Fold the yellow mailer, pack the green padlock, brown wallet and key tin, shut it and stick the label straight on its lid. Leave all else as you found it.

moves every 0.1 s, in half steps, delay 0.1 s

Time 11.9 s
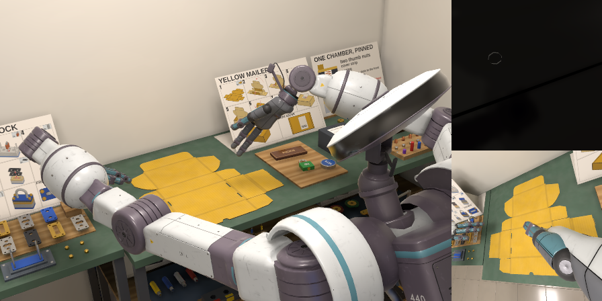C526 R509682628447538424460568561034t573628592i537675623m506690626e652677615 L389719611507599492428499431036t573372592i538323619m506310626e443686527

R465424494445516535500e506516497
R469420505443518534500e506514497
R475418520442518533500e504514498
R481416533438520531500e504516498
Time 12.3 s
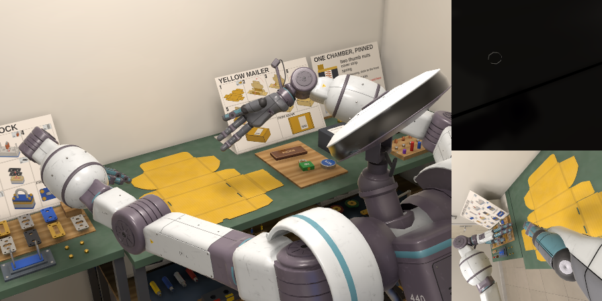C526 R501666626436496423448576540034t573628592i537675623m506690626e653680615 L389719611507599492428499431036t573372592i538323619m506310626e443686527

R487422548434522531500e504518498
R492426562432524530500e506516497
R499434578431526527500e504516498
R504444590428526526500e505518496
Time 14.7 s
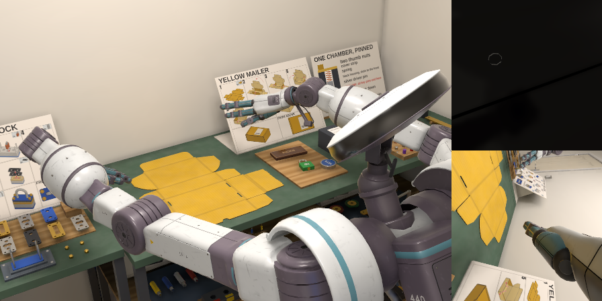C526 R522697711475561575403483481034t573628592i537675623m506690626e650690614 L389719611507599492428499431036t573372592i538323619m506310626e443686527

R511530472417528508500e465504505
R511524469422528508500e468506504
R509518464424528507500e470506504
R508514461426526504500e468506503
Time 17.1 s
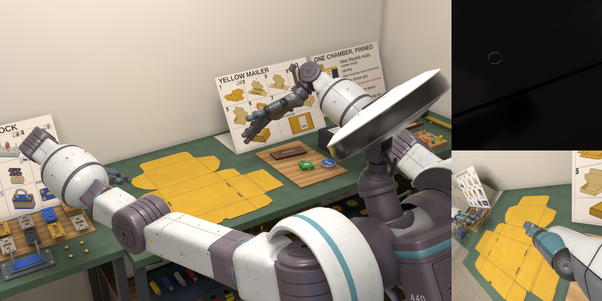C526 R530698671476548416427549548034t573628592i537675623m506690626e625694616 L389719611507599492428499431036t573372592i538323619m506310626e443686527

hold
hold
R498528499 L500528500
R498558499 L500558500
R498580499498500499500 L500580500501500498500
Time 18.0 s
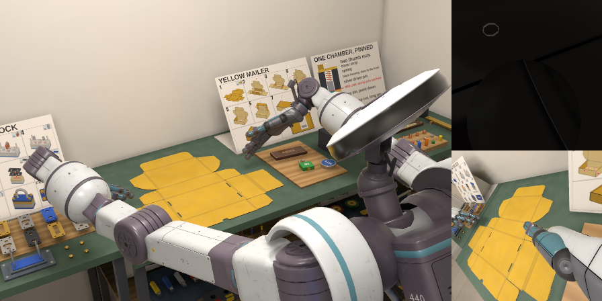C526 R530713671476546414428550547034t573628592i537675623m506690626e625701614 L389734611507599492428500431036t573372592i538323619m506310626e444693526

hold
hold
R502526497 L501526498
R504548493 L503548495
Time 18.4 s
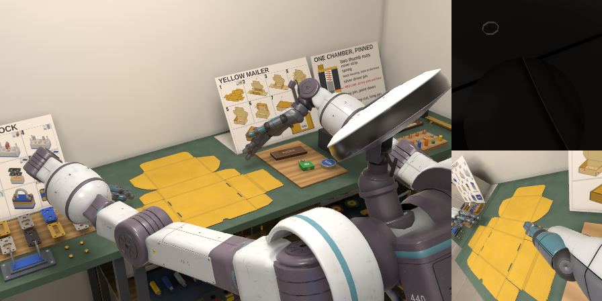C526 R530713671476546415428550548034t573628592i537675623m506690626e625701614 L389734611507599493428500431036t573372592i538322619m506310626e444693526

R505554491 L504554493
R503534495 L502532497
R502516497 L502514497
hold
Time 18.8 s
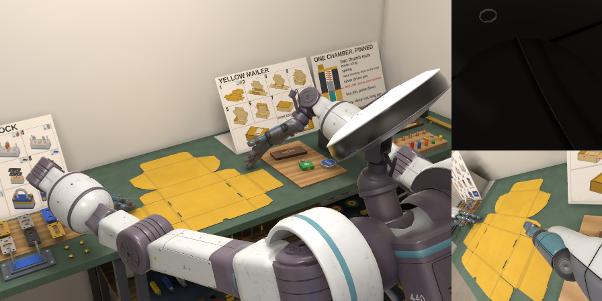C526 R531722669476546415428550548034t573628592i537675623m506690626e627706612 L390743610507599492428500431036t573372592i538322619m506310626e444699525

L501500498
hold
hold
hold
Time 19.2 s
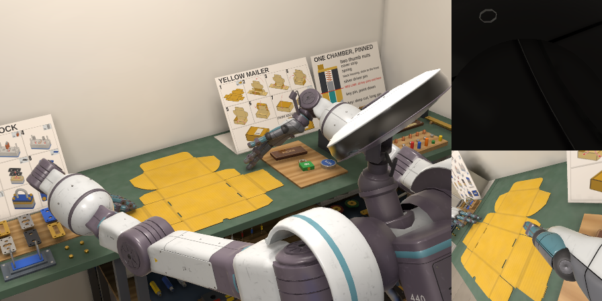C526 R531722669476546415428550548034t573628592i537675623m506690626e627706612 L390743609507599493428500431036t573372592i538322619m506310625e445700525

R500508500
R501516498
hold
R500510500m497500500
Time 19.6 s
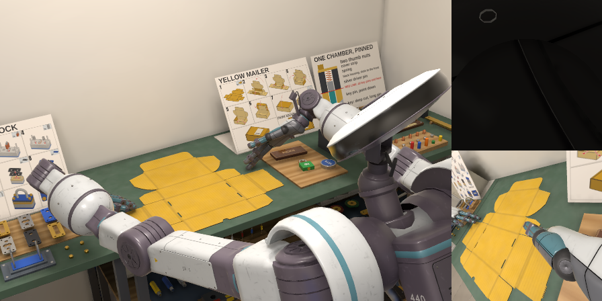C526 R531723669476547415428550548034t573628592i537675623m509690626e627707612 L390743609507599493428500431036t573372592i538322619m506310626e445700525

Rm495500500 L499502502
hold
Rm494501499
R504504493m493501499 L502502497
R508498482m493501499 L504504484
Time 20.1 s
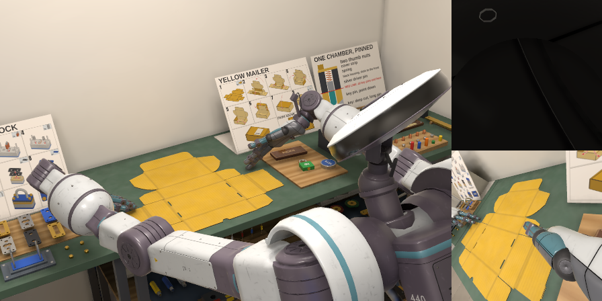C526 R531724669475547416427548549034t573628592i537675623m510689626e628707612 L390743609507599493428500431036t573372592i538322619m506310625e445700525

R521496464m493500500 L515504465
R536496438m493498501 L526502443
R544500424m495498502e587536476 L535502430m500501501
R542502427m496497503e583528476 L535500430e505592436
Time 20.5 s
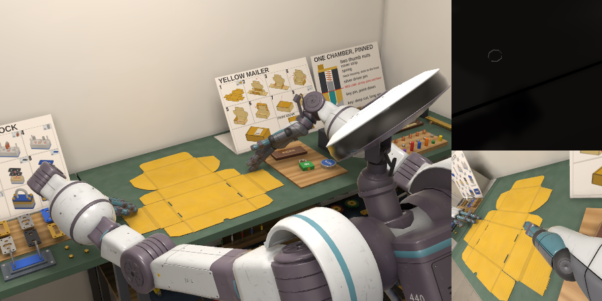C526 R534723663475548416427549549035t573628592i537675623m505692623e636712609 L393743603507600493428500431036t573372592i538322619m506309625e447713520

R536502438 L533502438498500499500e492570429
R531502442m498497504 L528502442e486554428
R527502444 L527504444m501501501e489544434
R530502448m499497504 L527502449e488538436
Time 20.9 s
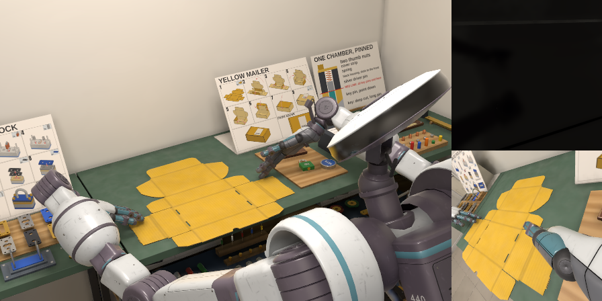C526 R542723649475548416428548549034t573628592i537675623m504691624e651717605 L400743591506600493428500431036t573372592i538322619m506310625e447729507

R528502451 L525502452m501502502e487530437
R526502455m499498502 L523504456e485524438
R521502459 L521502459m501502502e484516440
R519502463 L519502463e481512441
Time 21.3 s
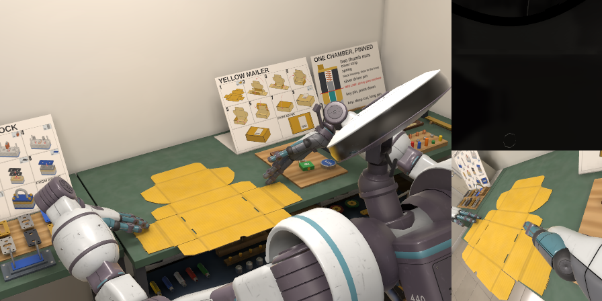C526 R547723640475548416428549549034t573628592i537675623m505689627e661719600 L405743581506600493428499431036t573372592i538322619m506310625e444736494

R518502469m499499501 L516502468e481506445
R516502472 L513502473m501502502e485504454
R511502481 L511502481m501502503e490502469
R506502490 Lm501502503
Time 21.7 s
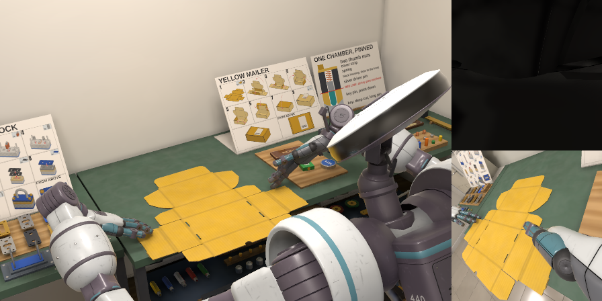C526 R551723633475547415428549548034t573628592i537675623m506689626e668720597 L408743574506600493428500431035t573372592i538322619m506311626e441738483

hold
L499502502
Lm500501502
R495496504494502499500 L502498501500500500500
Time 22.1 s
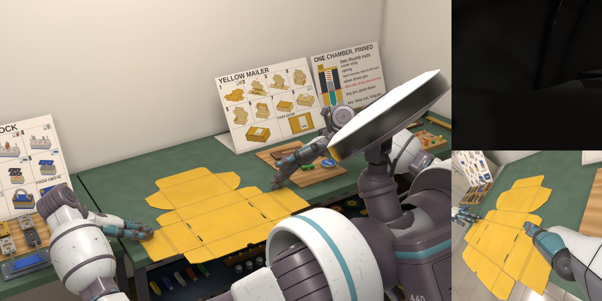C526 R551723632476547415428549548034t573628592i537675623m506689626e669720597 L409743573507599493428500431035t573372592i538322619m507311626e440738481

R482474524480514498500 L516486512509500496500m500501500e492496486
R466448547464524495500m499500500 L534474522518502492500m500505505e487494467
R459440555455532495500m501501499 L563482518527502490500m500501500e487506435
R459450552453532494500 L590502508529500486500m500501500e505534420
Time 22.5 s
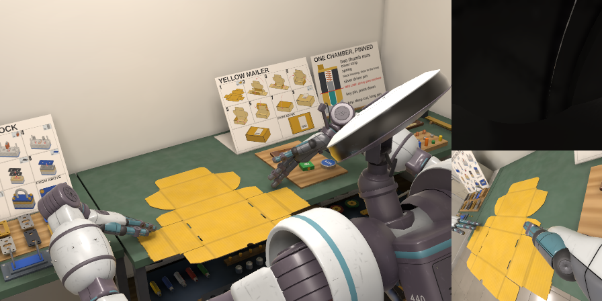C526 R548718636469537412432556548033t573628592i537675623m505688627e665719599 L412741576510600499428506431033t573372592i538322619m507315631e439738478

R463464548453532494500m501501499 L610520501529498486500m500493492e534564425
R465466549453532494500 L615520501530498487500
R467472553451532493500 L614522506532498488500
R466478555452532491500 L613526512530496487500
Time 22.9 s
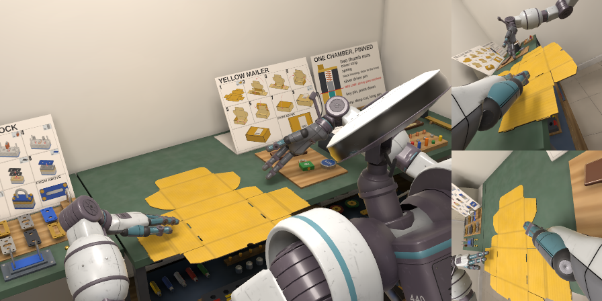C526 R539708646450510414445573540034t573628592i537675623m506690626e657718602 L432742578516597518429524434033t573372592i538322619m507314631e443747465

R468482556452530491500 L609532523527496490500m499500500
R471482559452530491500 L601540533525496493500
R470486564450528490500 L577548530519498495500m500500499
R471492566451528488500 L545552521514498496500m500500499
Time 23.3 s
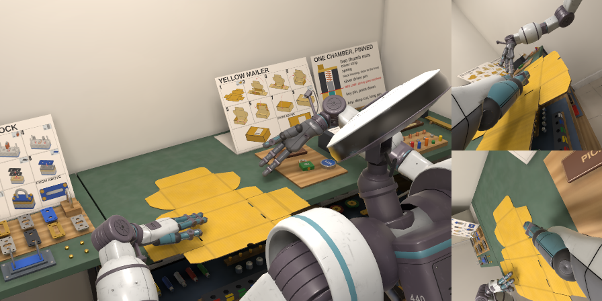C526 R532702658433486427457587523034t573628592i537675623m506690626e650717605 L454748583521591535432540438034t573372592i538322619m506314631e458761459

R472496565451526488500 L517534510m500500499
R473500563450526487500 L505516503m500494492
R472506560449526489500
R470514557450526487500 Lm500493491
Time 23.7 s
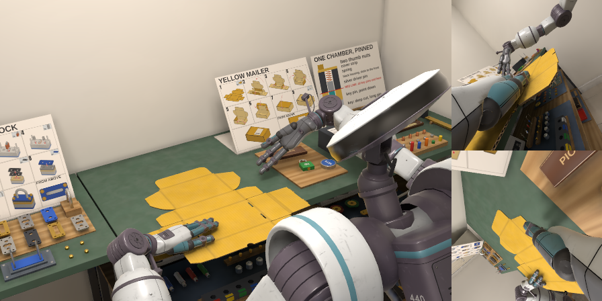C526 R526700672420470448466594498034t573628592i537675623m506690626e643715607 L460755586522588541434545440032t573372592i538322619m506317634e465767458

R467530546450524487500e475498504
R463534532453522489500 Lm500501500
R474526517469516494500 Lm500501500
Lm500496494
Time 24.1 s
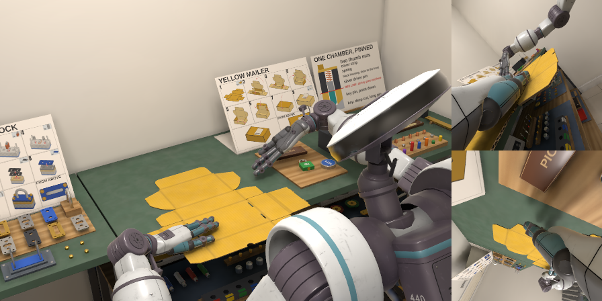C526 R520705683411463474471591471034t573628592i537675623m506690626e637714608 L460755586522588541434545440033t573372592i538322619m506315631e465767458

R500500500498502499500
Lm500493491
L500500500m500495494
L501500503505500503500m500501500e511508501
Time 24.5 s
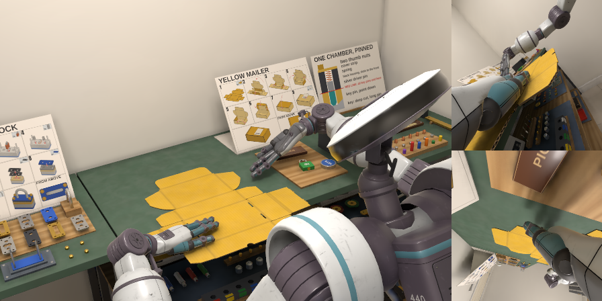C526 R518706684410463479471590467034t573628592i537675623m506690626e636715608 L460755586523588541434545440034t573372592i538322619m506314631e465767458

L504498505517500507500m500501500
L503498506524500511500m500501500
L500498507526500515500m500493492
L495500509524500514500t499499500
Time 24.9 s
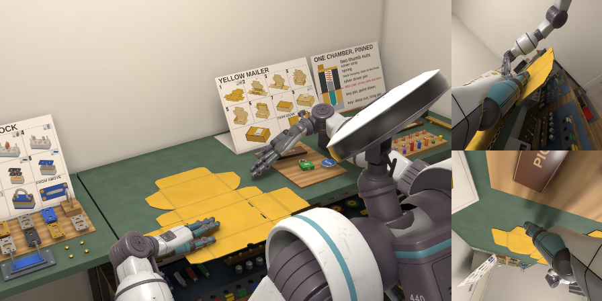C526 R518706684410463479471590467034t573628592i537675623m506690626e636715608 L461755587519585549432547444031t572372591i538322619m506318635e468769457

L495500509524500514500t498499500
R482500492 L496500507519500511500t500500501
R454500476 Lm500500499
R426500460
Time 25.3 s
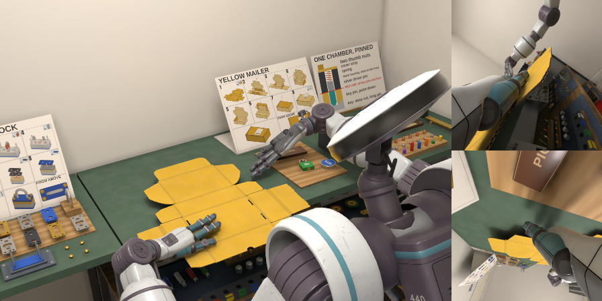C526 R517706684410463479471590467034t573628592i537675623m506690626e636716608 L460754589512578562427549452033t571371591i538322619m506313629e472771454

R417502455 Lm500501500
R419502456 Lm500495493
R421500457i501503496e469506498 Lt500501501
R438498464 L501502498495500497500
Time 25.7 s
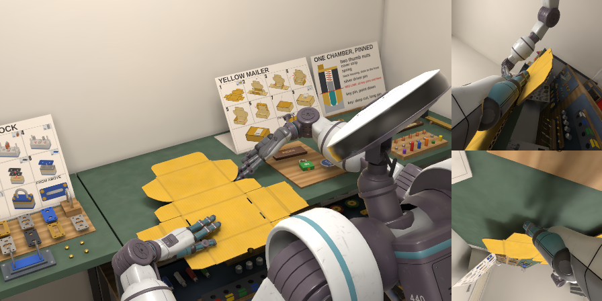C526 R502706675410463478471590467034t573628592i537675623m506690626e630719607 L459754589512577562427549453032t572372592i538322619m506317634e472772454

R467498477i501503497 L503502495486500492500
Ri500504495 L504502493477500487500t501500500m500501500
Ri500501498 L507500492473500487500m500496495
R503498499i500501498 L506496490468498484500t500499499
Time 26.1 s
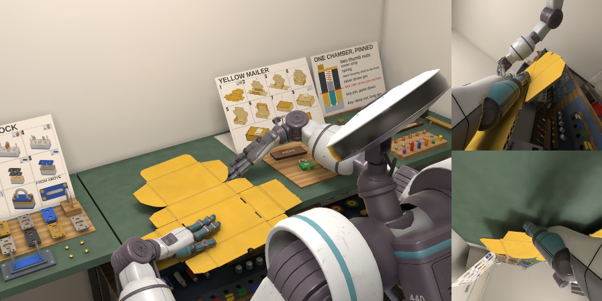C526 R494706670410463479471590467035t573628592i538677620m506690626e627719607 L460755588515581556429549448033t573373593i538322619m506315632e470770455

Ri500500499 L505490487462494478500e472480521
Ri500500499 L504488484458490476500t501500499m500495494e472482521
L507498483460488477500t499500500m500501500
L504512484466488483500t500501500m500497496
